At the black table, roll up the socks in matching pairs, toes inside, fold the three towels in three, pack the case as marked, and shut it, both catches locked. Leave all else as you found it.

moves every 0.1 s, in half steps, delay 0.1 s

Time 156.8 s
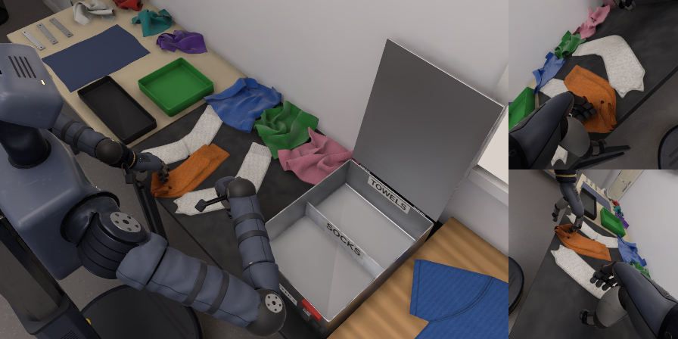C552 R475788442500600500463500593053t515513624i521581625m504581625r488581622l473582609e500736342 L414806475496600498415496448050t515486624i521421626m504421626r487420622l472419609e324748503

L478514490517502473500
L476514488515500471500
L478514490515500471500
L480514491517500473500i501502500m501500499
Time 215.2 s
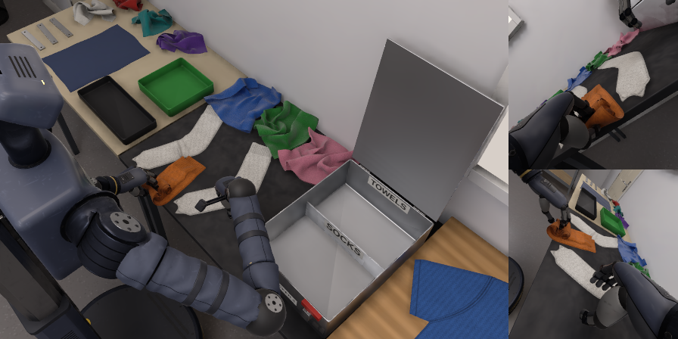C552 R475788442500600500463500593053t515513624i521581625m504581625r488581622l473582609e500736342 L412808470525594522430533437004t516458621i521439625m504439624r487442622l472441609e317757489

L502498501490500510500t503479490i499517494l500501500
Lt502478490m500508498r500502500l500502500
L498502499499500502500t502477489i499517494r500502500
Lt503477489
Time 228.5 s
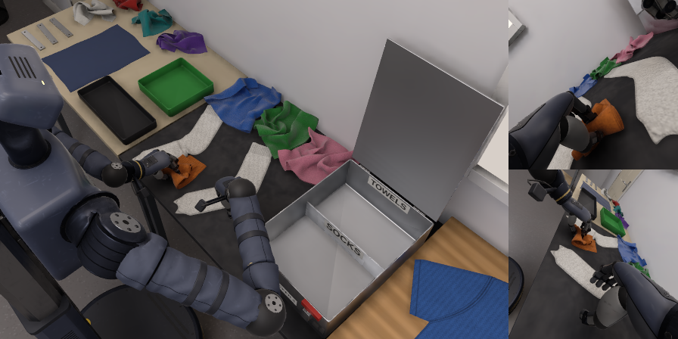C552 R475788442500600500463500593053t515513624i521581625m504581625r488581622l473582609e500736342 L430807487532590528432543440010t515470624i521445627m504446626r487450623l472451610e326758495

Li498524490
hold
L499508502m502513494
Lt504464485
Li496523490
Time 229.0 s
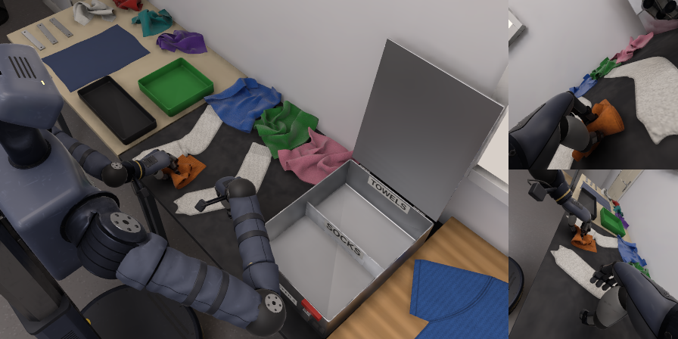C552 R475788442500600500463500593053t515513624i521581625m504581625r488581622l473582609e500736342 L430807487532590528432543440009t516471625i523446627m504446627r487452622l472451610e326758495

Lt503463485
Lm500513494
hold
L500504503495498507500
L504496505487498515500
L507490507481498521500
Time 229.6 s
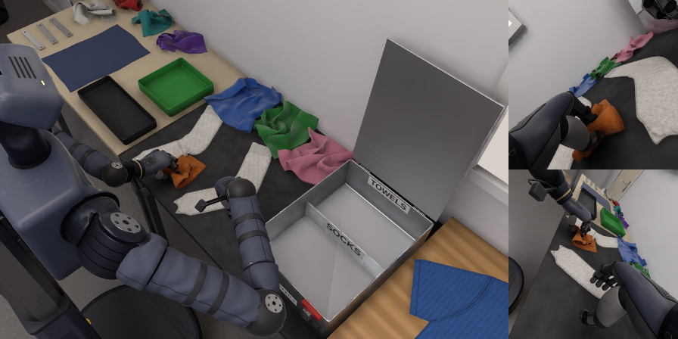C552 R475788442500600500463500593053t515513624i521581625m504581625r488581622l473582609e500736342 L430807487531591528432541439009t515471625i522446627m502447627r487452622l472451610e327758495

L507486507480498522500
L509482508480496522500
L509480508480496522500i497523489e533486526
L510478507480498522500
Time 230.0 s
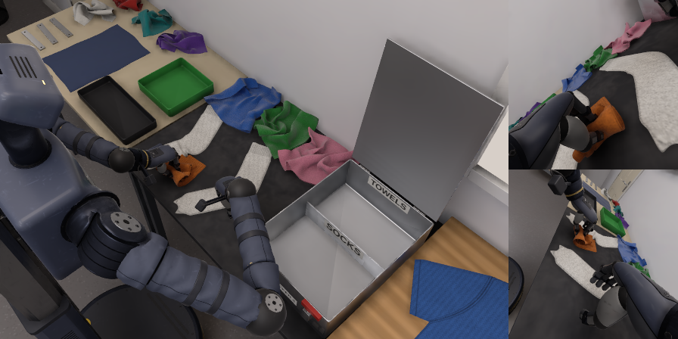C552 R475788442500600500463500593053t515513624i521581625m504581625r488581622l473582609e500736342 L431804488516598514428522434009t515471625i522447626m502448626r487453621l472451610e331756499

L508478506480498522500t504462484
L509484508480498522500
L512490514478498524500
L516494516478498524500
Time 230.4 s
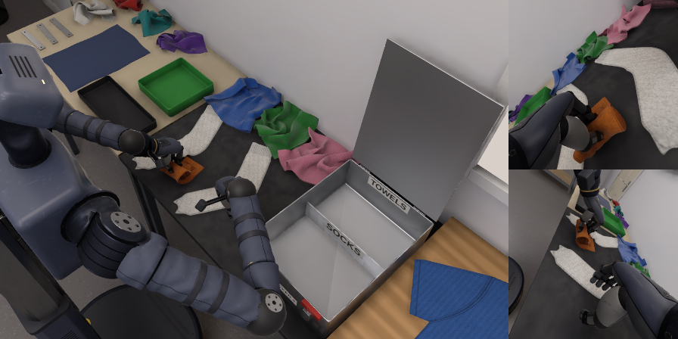C552 R475788442500600500463500593053t515513624i521581625m504581625r488581622l473582609e500736342 L432801489500600499428500431008t515471625i522447626m502448626r487453621l472451610e339754504

L517494517478498524500
L516496516477498523500
L516496516477498523500
L516496516476498524500
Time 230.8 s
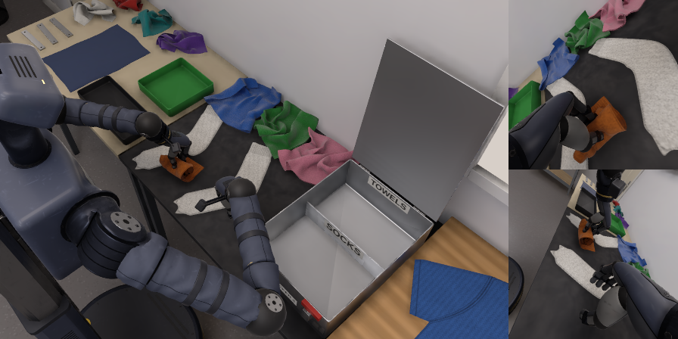C552 R475788442500600500463500593053t515513624i521581625m504581625r488581622l473582609e500736342 L435799492483597483431476432008t515471625i522447626m502449626r488454621l472451610e348752506

L517496517477496526500
L516498516478496524500
L516502516478498521500
L514506515478498521500
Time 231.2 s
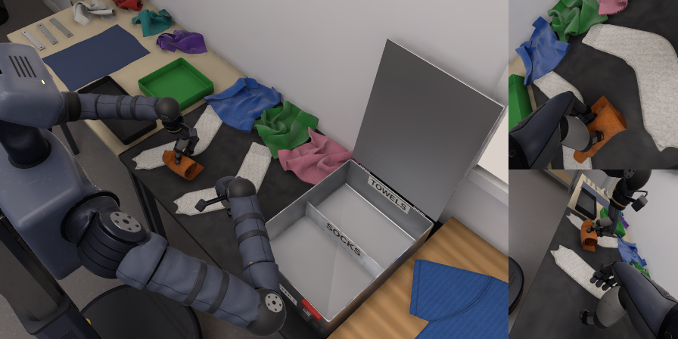C552 R475788442500600500463500593053t515513624i521581625m504581625r488581622l473582609e500736342 L437798495467588466439453437008t515472625i522447626m502449626r488454621l472451610e358751508

L514506515478498521500
L514506515478498521500i497522490
L514508515477500523500
L512510514481500521500
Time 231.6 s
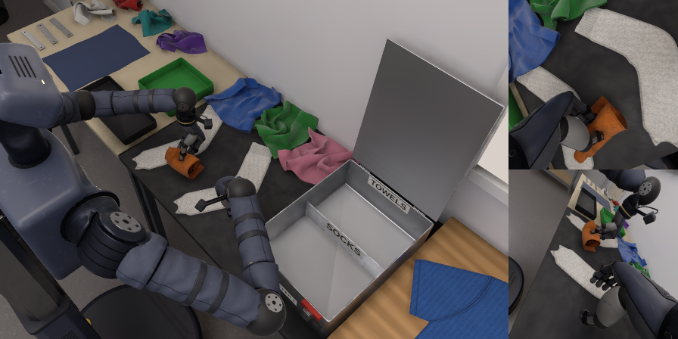C552 R475788442500600500463500593053t515513624i521581625m504581625r488581622l473582609e500736342 L440799497455575452448434446008t516472625i522447626m503449626r488454621l472451610e368750507

L512514511484500516500
L509518508486500512500
L509520508488500514500m502511495
L505516506490500510500
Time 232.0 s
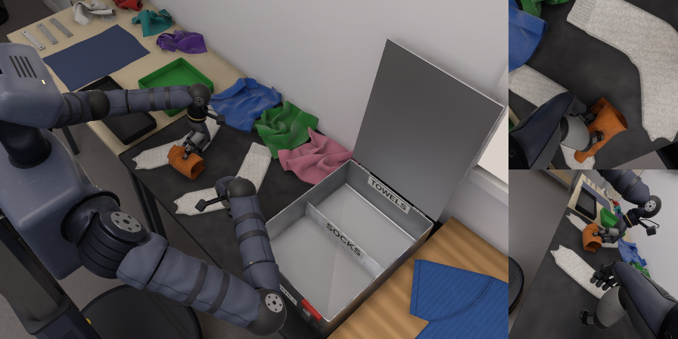C552 R475788442500600500463500593053t515513624i521581625m504581625r488581622l473582609e500736342 L442802499446561442457421456008t516472625i522448626m503449626r488454621l472451610e378748505

hold
Lt503461484
hold
hold
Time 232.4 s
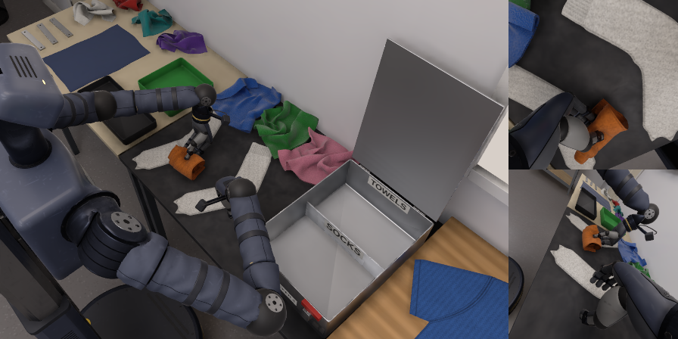C552 R475788442500600500463500593053t515513624i521581625m504581625r488581622l473582609e500736342 L443803500443556440461417460008t516472625i522448626m502450626r488454621l472451610e382747504

hold
hold
hold
L500500500499498502500
hold
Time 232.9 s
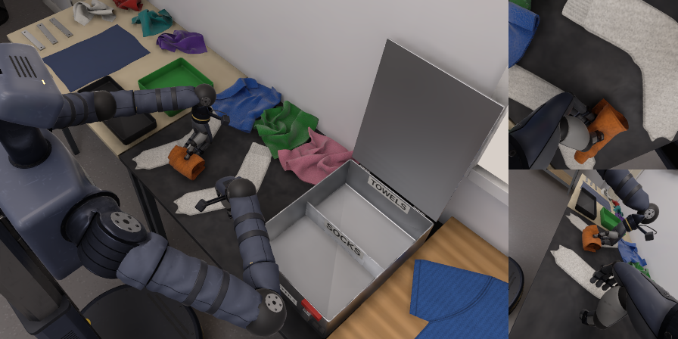C552 R475788442500600500463500593053t515513624i521581625m504581625r488581622l473582609e500736342 L443803500443557440461417459008t516472625i522448626m502450626r488454621l472451610e382748504

hold
L498500499t503465487i498518492m503507496r500499500l500498500
L497500498503500500500t501483495i499500499m502494499r499489501l498490501
L497498500512500489500t499506499i501479501m500477500r498471503l498477501e474500513
L499498502522500479500t499516500i501475499m501474500r499474501l501471499
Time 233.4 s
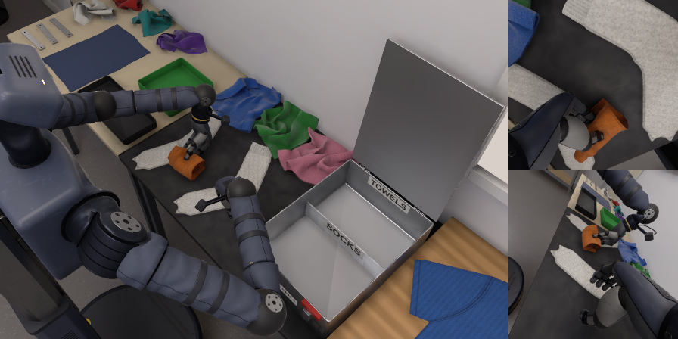C552 R475788442500600500463500593053t515513624i521581625m504581625r488581622l473582609e500736342 L442803500444557440461418459010t516471625i520445627m503447626r487450621l471447610e381748504

L500496503525500474500t500519499i500478497m501479498r501484499
L503496502525500474500t500513499i500488498m501490499r502492498
L503496502527500475500t500503499i500494498m500497499r501494499
L503498502527500475500t500499500i500501500
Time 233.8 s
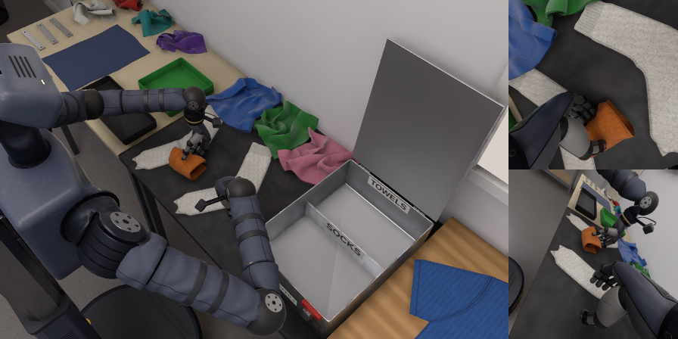C552 R475788442500600500463500593053t515513624i521581625m504581625r488581622l473582609e500736342 L443803501455575452448434446053t515487624i521419625m504420625r487424622l472419609e372749507

L503498502527500475500i500502501m500501500
L500500503525500474500t500498500
L500500503520500478500
L502500501516500484500i500501500
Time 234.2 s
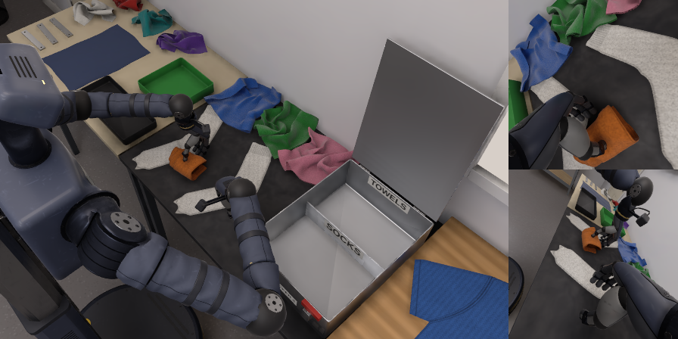C552 R475788442500600500463500593053t515513624i521581625m504581625r488581622l473582609e500736342 L445804502470590469438457434051t515487624i521420625m504420625r488420621l472418609e363750508

L505500503512500489500
L504502505511500491500
L504502505510500490500
L503502502510500490500t500499501
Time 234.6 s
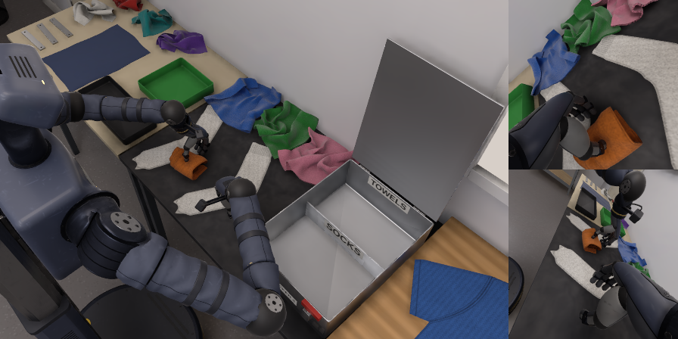C552 R475788442500600500463500593053t515513624i521581625m504581625r488581622l473582609e500736342 L446804503479595478435470431051t515486624i521421625m504421625r488420621l472418609e359751507

L502502501507500493500
L500502500505500496500
L500502500505500496500t501498500
L500502500503500495500
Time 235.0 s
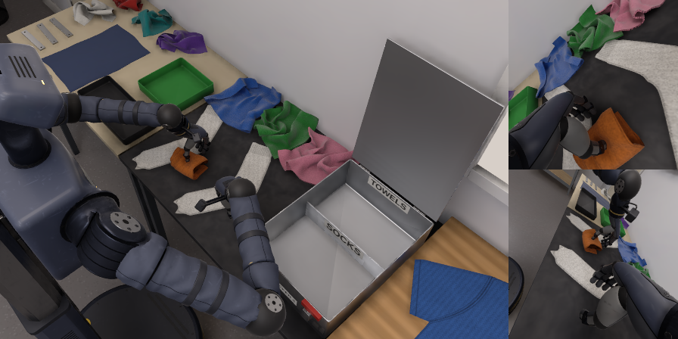C552 R475788442500600500463500593053t515513624i521581625m504581625r488581622l473582609e500736342 L446804504485597484433478429051t515487625i521421625m504421625r488420621l472418609e357752507

hold
hold
hold
Lt501498499
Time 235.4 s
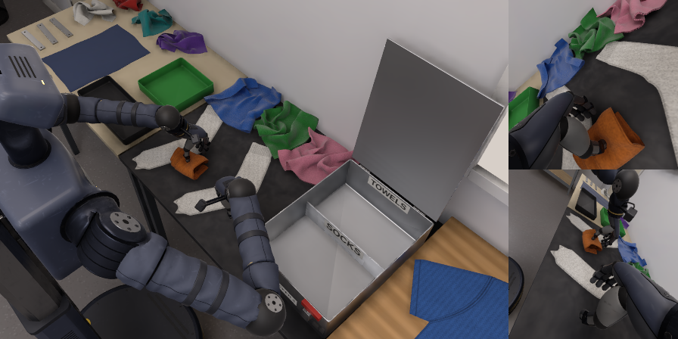C552 R475788442500600500463500593053t515513624i521581625m504581625r488581622l473582609e500736342 L446804504487598485433480429050t515486625i521421625m504421625r488420621l472418609e356752507

L497492500504500498500
L493474500506502495500
L488460499508504491500
L487454501510504490500t500500501
L487454501508502491500t499501500e478482514
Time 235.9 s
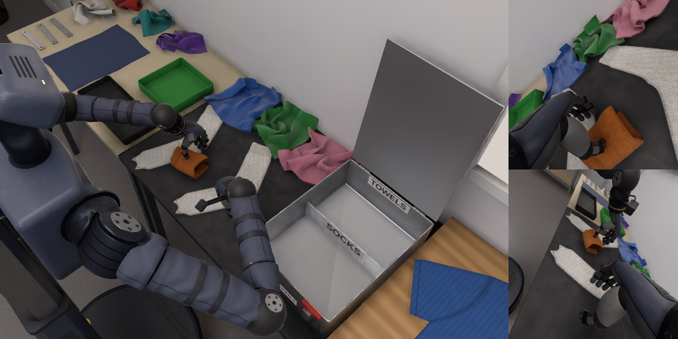C552 R475788442500600500463500593053t515513624i521581625m504581625r488581622l473582609e500736342 L445800504490599489431485429048t516484624i521421625m504421625r488420621l472418609e353751508

L487456501508502491500
L479456510508506491500
L462458523506510495500t500501500
L448458532502514497500
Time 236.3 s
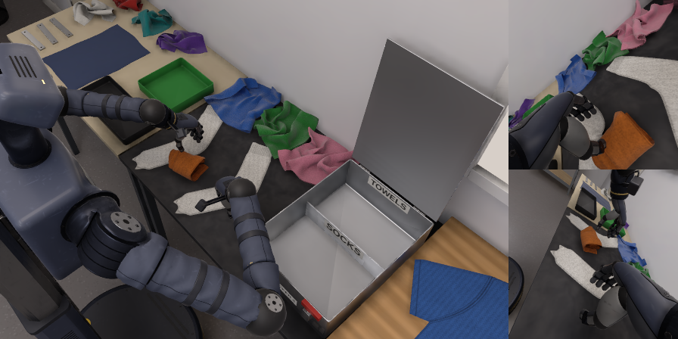C552 R475788442500600500463500593053t515513624i521581625m504581625r488581622l473582609e500736342 L442790505497600496428495430049t515485624i521421625m504421625r488420621l472418609e347747510

L442460538501516498500
L442460538501516498500
L443460536501516498500
L444458534502516497500
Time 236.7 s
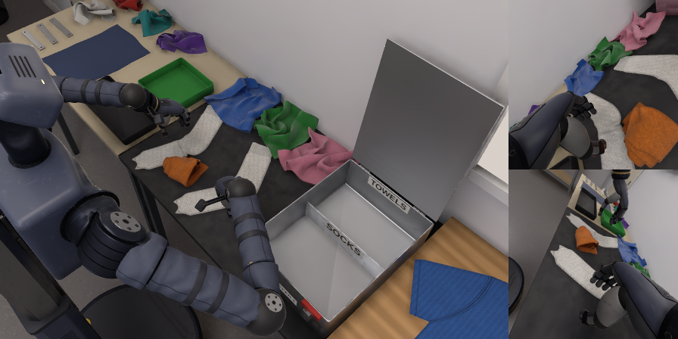C552 R475788442500600500463500593053t515513624i521581625m504581625r488581622l473582609e500736342 L430781513498600499421498438050t515486624i521421625m504421625r488420621l472418609e332737514

L445458537502514497500
L456468528501510498500
L478484514500506500500
hold
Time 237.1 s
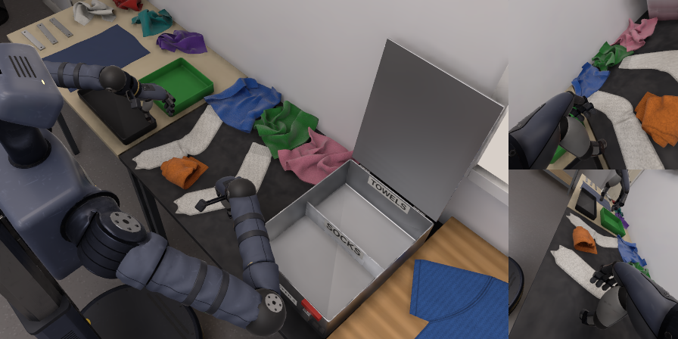C552 R475788442500600500463500593053t515513624i521581625m504581625r488581622l473582609e500736342 L419773520500600500415500447050t515486624i521421625m504421625r488420621l472418609e318723515

hold
hold
hold
hold
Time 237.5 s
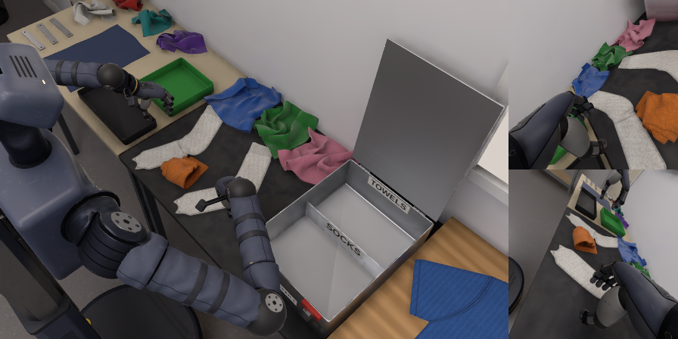C552 R475788442500600500463500593053t515513624i521581625m504581625r488581622l473582609e500736342 L419773520500600500415500448050t515486624i521421625m504421625r488420621l472418609e317722515

hold
hold
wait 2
R478496524500512500500t500493500i500507500m500507500r500508500l500508500
R460490547500524500500t500484500i500515500m500516500r500516500l500514498
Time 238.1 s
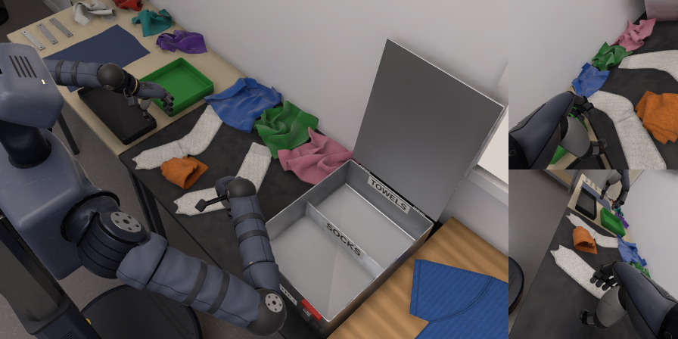C552 R475788442500600500463500593053t515513624i521581625m504581625r488581622l473582609e500736342 L419773520500600500415500448050t515486624i521421625m504421625r488420621l472418609e317723515

R449488559500528500500t500481500i500520500m500521500r500522500l499517494
R449488559500528500500t500485499i500513500m500516500
R447488558500530500500t500491499l500507497e483536573
R448486557500530500500i500503499
